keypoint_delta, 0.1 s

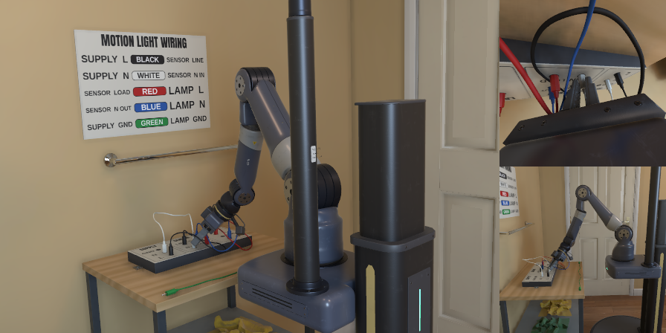R -189 459 1551, -68 72 15, -22 -1 -97, 13. Base. Camera 516, -1 15 99, 100 4 0

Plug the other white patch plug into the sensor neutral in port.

R501499501502500511497499488 B500500500
